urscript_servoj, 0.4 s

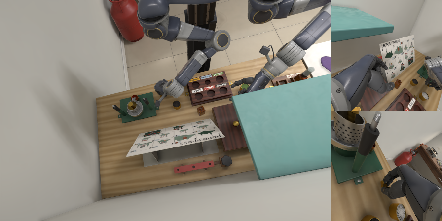R joints -81 60 118 115 -87 -84 96, 235 -255 46, 0 0 -100, -72 -70 0, 8, tips 15 34 125, 24 57 126, 7 57 125, -10 43 56, -22 42 51. L joints 78 97 -100 129 105 -23 40, 365 86 270, -18 -68 -71, -97 26 0, 29, tips 16 -16 125, 15 -77 126, 6 -44 74, -10 -40 66, -21 -39 59. Torso joints 610. Base. Camera 664 -110 999, -32 -13 -94, 5 99 -16
servoj([-1.4190, 1.0404, 2.0587, 2.0064, -1.5267, -1.4639, 1.6798]) # right
rq_move(234) # right
set_thumb([0.015, 0.034, 0.125]) # right
set_index([0.024, 0.057, 0.126]) # right
set_middle([0.007, 0.057, 0.125]) # right
set_ring([-0.010, 0.043, 0.056]) # right
set_little([-0.022, 0.042, 0.051]) # right
servoj([1.3615, 1.6873, -1.7467, 2.2542, 1.8262, -0.4045, 0.6989]) # left
rq_move(177) # left
set_thumb([0.016, -0.016, 0.125]) # left
set_index([0.015, -0.077, 0.126]) # left
set_middle([0.006, -0.044, 0.074]) # left
set_ring([-0.010, -0.040, 0.066]) # left
set_little([-0.021, -0.039, 0.059]) # left
set_torso([0.610])
set_base([0.000, 0.000, 0.0000])

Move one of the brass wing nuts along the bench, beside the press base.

servoj([-1.4108, 1.0384, 2.0519, 1.9979, -1.5275, -1.4649, 1.6809]) # right
rq_move(255) # right
set_thumb([0.017, 0.056, 0.117]) # right
set_index([0.021, 0.044, 0.121]) # right
set_middle([0.006, 0.047, 0.120]) # right
set_thumb([0.015, -0.016, 0.125]) # left
set_middle([0.006, -0.043, 0.073]) # left
set_base([0.000, 0.000, 0.0002])
